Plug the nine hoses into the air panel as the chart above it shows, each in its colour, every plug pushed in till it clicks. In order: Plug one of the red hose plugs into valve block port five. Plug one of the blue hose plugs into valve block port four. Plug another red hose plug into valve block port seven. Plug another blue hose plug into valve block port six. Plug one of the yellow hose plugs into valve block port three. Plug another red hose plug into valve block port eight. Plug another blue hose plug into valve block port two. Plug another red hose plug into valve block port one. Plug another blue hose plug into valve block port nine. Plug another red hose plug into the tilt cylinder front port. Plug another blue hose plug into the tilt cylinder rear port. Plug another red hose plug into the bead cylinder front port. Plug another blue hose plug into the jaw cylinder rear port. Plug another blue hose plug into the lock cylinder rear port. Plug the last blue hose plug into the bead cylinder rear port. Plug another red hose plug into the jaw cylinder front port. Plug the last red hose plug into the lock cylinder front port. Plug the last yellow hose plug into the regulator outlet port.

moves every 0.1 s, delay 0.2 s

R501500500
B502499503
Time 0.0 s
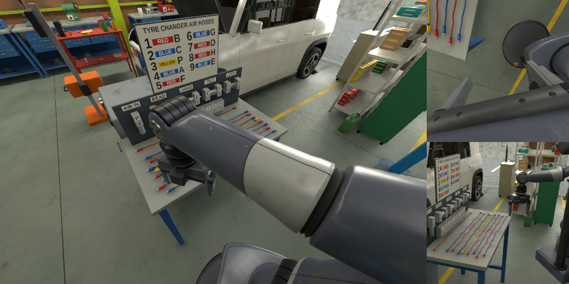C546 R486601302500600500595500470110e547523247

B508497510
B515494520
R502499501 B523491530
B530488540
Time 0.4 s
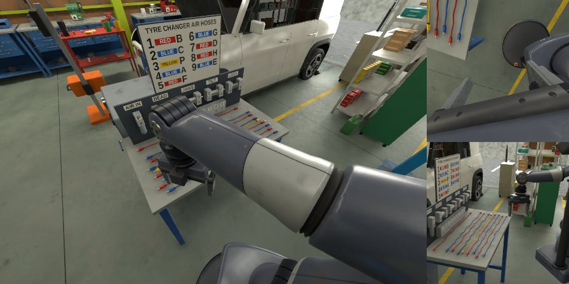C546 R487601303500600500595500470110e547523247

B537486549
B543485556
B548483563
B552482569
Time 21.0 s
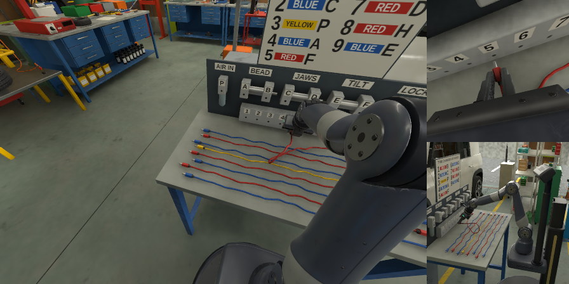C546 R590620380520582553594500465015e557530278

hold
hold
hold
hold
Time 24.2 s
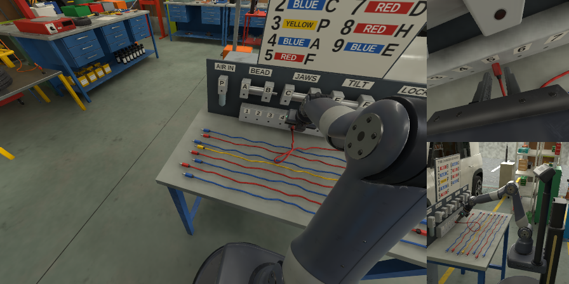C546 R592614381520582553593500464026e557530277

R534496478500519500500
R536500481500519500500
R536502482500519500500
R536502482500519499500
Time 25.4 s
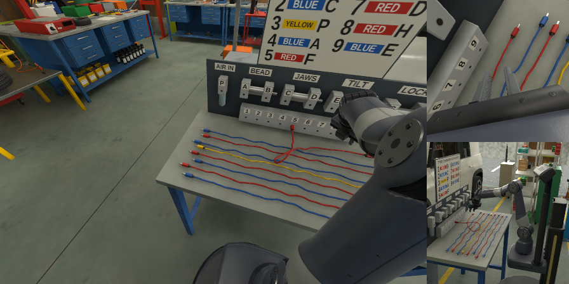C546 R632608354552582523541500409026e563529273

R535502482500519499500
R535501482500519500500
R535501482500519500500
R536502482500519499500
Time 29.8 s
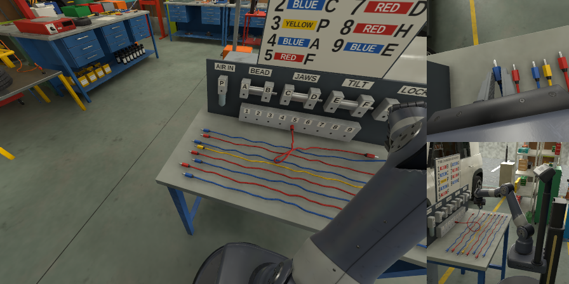C546 R674616334556582488480500402015e584540283

R488481501500482500500
R488482501501482501500
R487482501501481501500
R487482501500481500500
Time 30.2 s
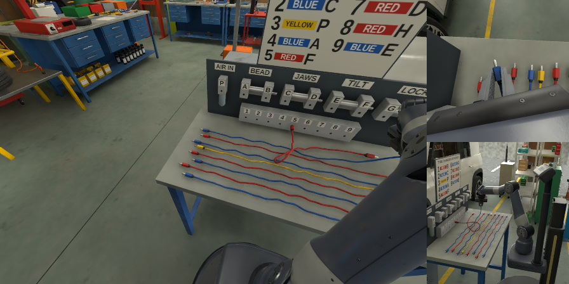C546 R669606335557582506510500401015e577534275

R488482502500481500500
R488482501500481500500
R487482501500481500500
R487482502500482501500
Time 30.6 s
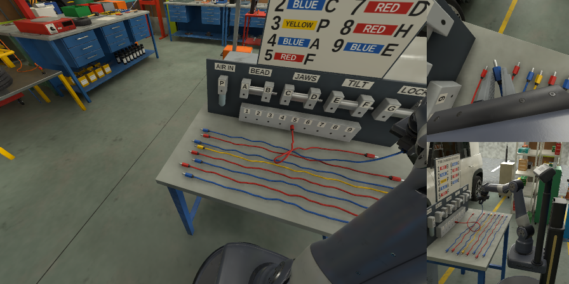C546 R663599336553582522538500407015e572530268

R488482502500482501500
R488482502500481500500
R487482502500481500500
R485483502500481500500
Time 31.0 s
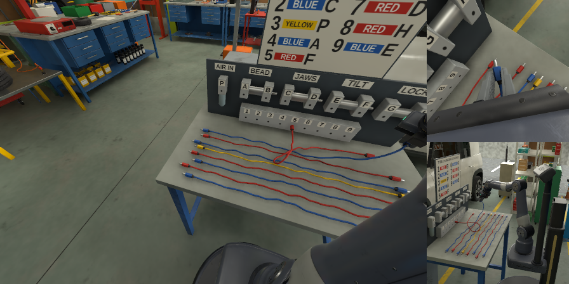C546 R658591337545582535562500421015e568527263

R480485505500481500500
R474488508500482500500
R464494514500483501500
R455499519500485501500
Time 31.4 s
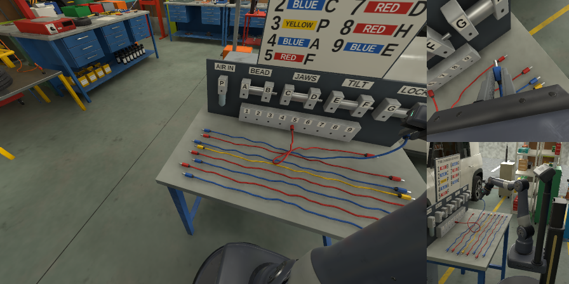C546 R651584338533582547581500442015e565526260

R452504522500489500500
R452509523500493500500
R453513523500496500500
R454514523
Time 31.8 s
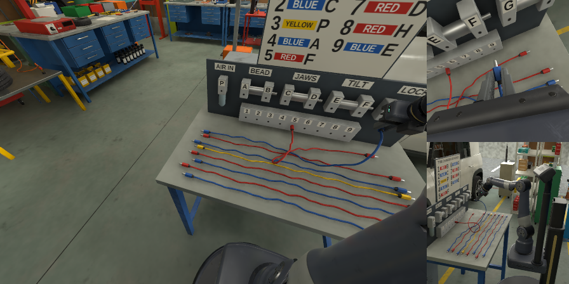C546 R633583346523582553592500461015e559525257

R454515523500498501500
R455515522
R454515523501499500500
R455515523501499500500
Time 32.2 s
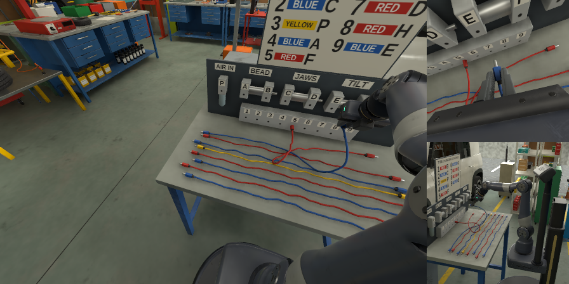C546 R615588355521582553593500464015e555524256

R455515523
R456516523500498501500
R461519522500498500500
R466522523
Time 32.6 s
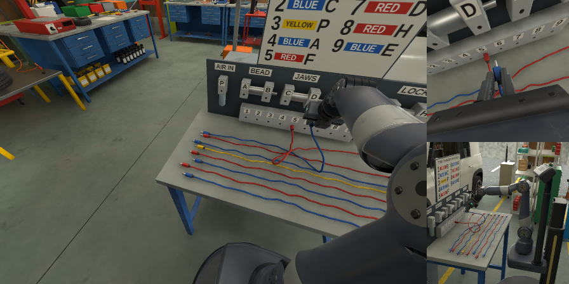C546 R592596366519582554594500466015e553525259

R474526522
R484529521
R493530518
R498529516501499500500
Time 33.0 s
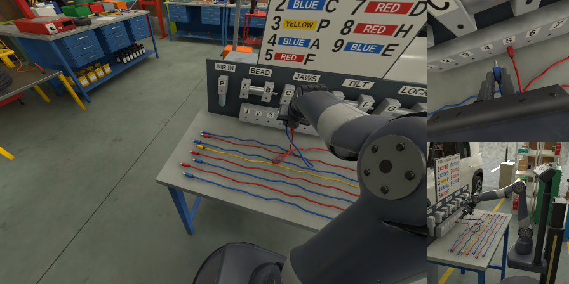C546 R577606376519582554595500468015e552526268

R502521511
R503515507
R502506503
hold
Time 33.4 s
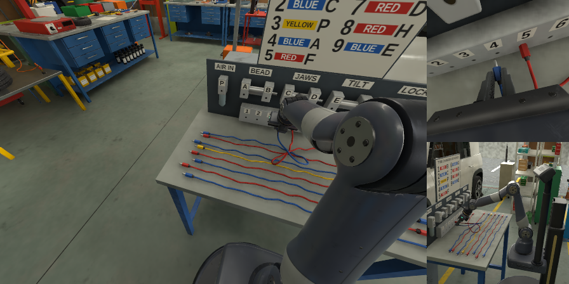C546 R575617383518582555595500469015e553530278

hold
hold
hold
R501500499
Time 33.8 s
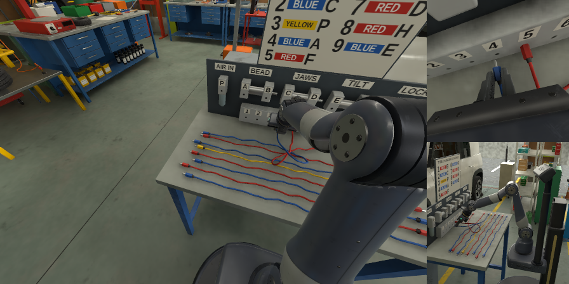C546 R576620384518582555595500469015e553530280

hold
hold
R501499499
hold
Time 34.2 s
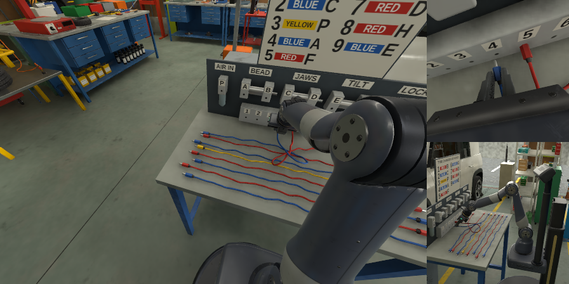C546 R576620384518582555595500469015e553530280

hold
hold
R504498500500499500500
R507497501500498500500
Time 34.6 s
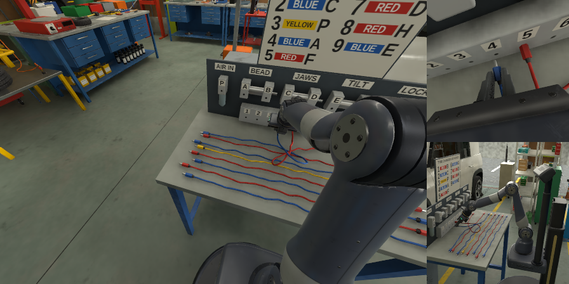C546 R576620384518582555595500469015e553530280

R506498503
R504499505
R503500506
R503500507
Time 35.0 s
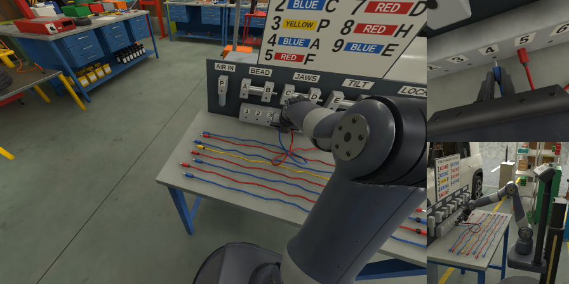C546 R578619385517582555595500470015e554530280

R503500508
R504499510
R504499510
R504500510
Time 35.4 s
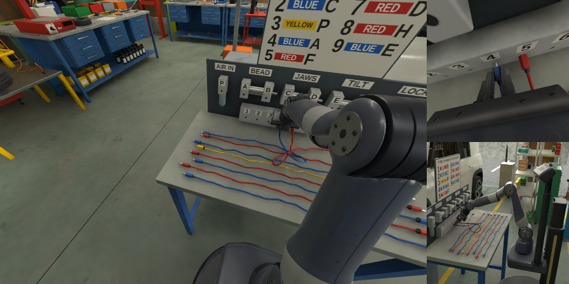C546 R579619388517582555595500470015e555532283

R503500508
hold
R501499502
R500499499
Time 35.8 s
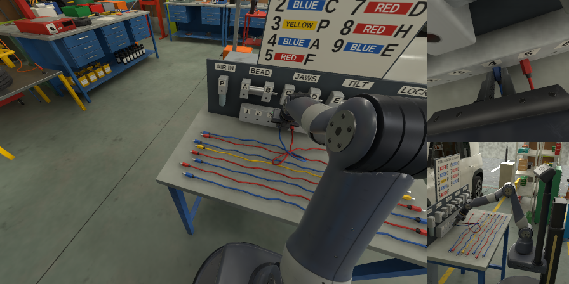C546 R580619390517583554595500470015e556533285

R500499498
R500499498
hold
hold
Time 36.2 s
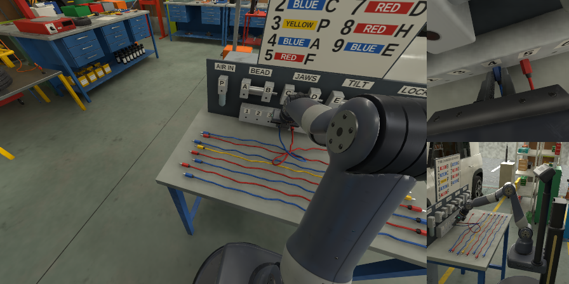C546 R580619390517582555595500470015e555532284

R500499498500500500515
R500499498500500500511
hold
hold
R499496497
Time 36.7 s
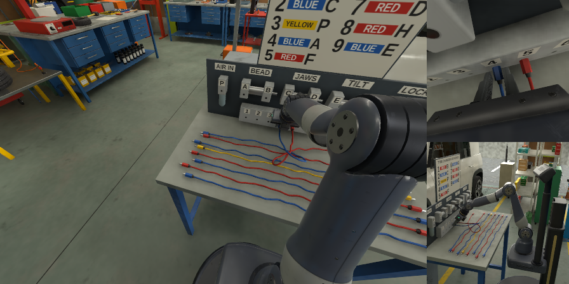C546 R580619390517582555595500470023e555532284

R498490493
R498481484500501500500
R498471474500502500500
R505471469500506500500
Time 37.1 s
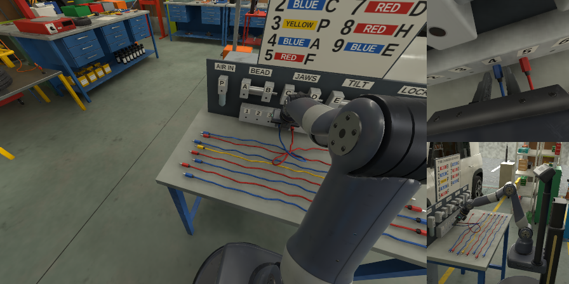C546 R579617388517582555595500470026e555531282

R520480469500513500500
R531490472500517500500
R535497477500518500500
R537500479500518500500
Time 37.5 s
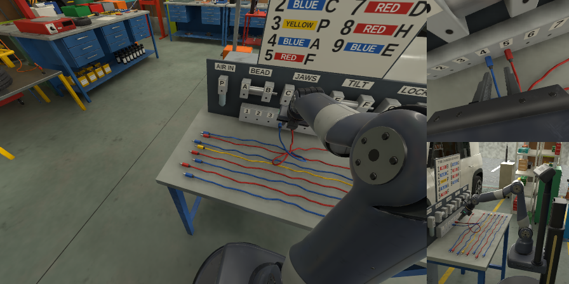C546 R583607376523582553592500460026e553527269

R536502480500518500500
R536502479500519500500
R536501479499519500500
R537501479499518499500
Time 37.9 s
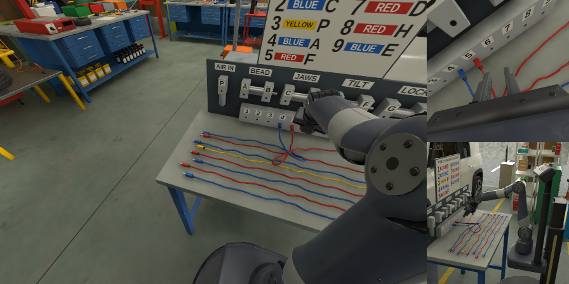C546 R598607367536582545578501437026e554526266

R536502480500518499500
R536502480500518500500
R536501479500518500500
R536501479500518500500
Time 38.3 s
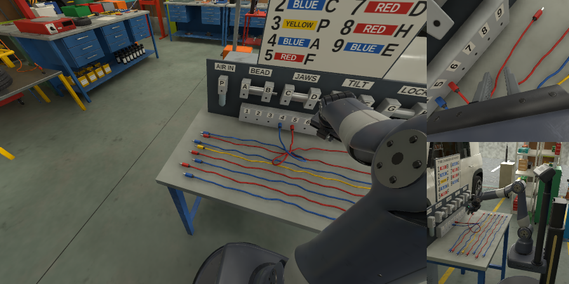C546 R614607358547582533558500418026e556526267

R535501479500518499500
R536502479500519499500
R536501479500518500500
R536501479500518500500
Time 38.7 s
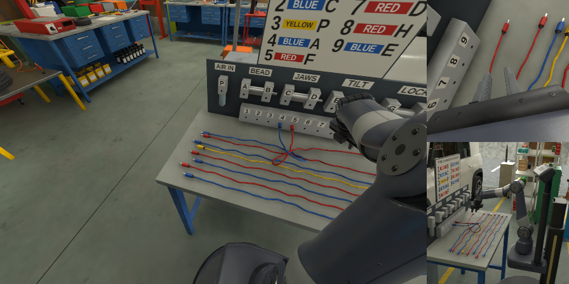C546 R629608349554582519533500406026e561528270

R535501479500518499500
R535502479500518500500
R536502479500519500500
R536505479499518499500
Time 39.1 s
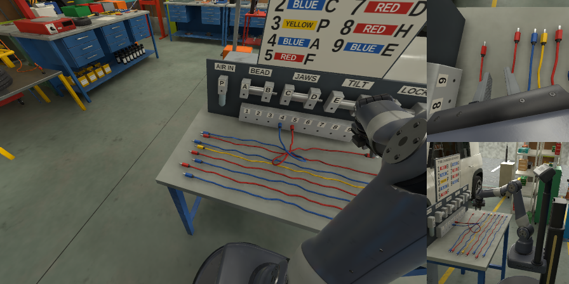C546 R645609340557582504507500400026e567530274

R535509479499516499500
R532515481500513500500
R528521484500509500500
R520522488500505500500
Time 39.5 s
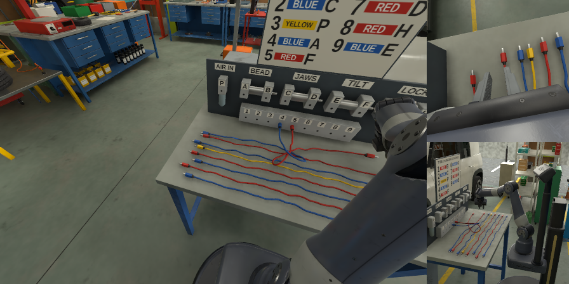C546 R659611332556582490483500402026e576534279

R512517492
R505510496
R502503498
hold
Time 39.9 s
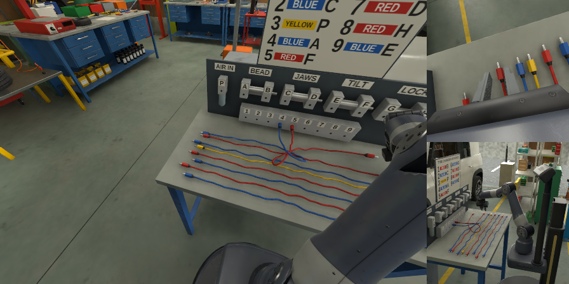C546 R670620326554582483471500404026e583539282

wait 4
R499500500
hold
R499500500
hold
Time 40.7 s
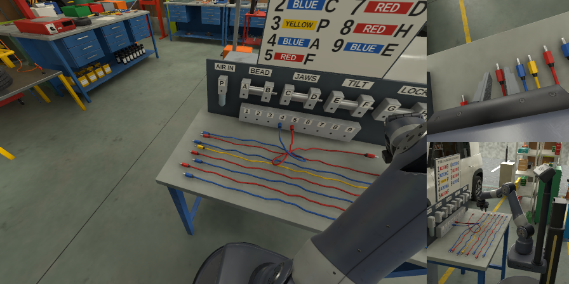C546 R670621326554582483471500404026e584539282

hold
R500504499
R500508499
R500512499
R500513500
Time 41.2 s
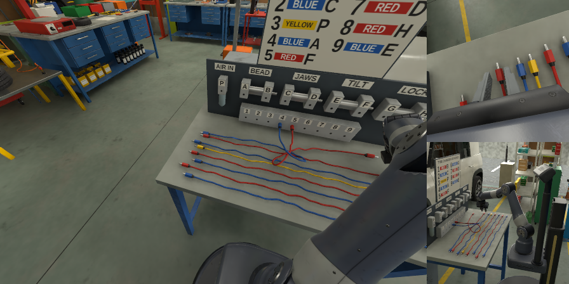C546 R670623326554582483471500404026e584539282

R500512500500501499500
R500508499
R499504499
hold
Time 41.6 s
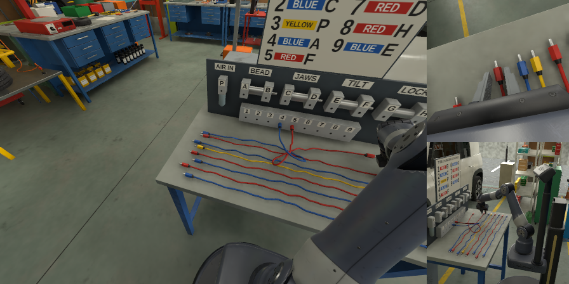C546 R670628326555582483470500405026e585540283

R500500500
R500500500500500500473
hold
hold
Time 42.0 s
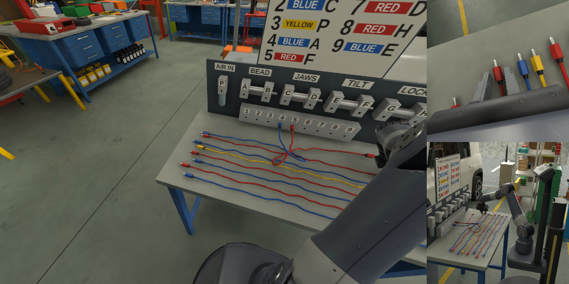C546 R670629326555582483470500405025e585541284

hold
hold
hold
R500491499
R499480499500499500500
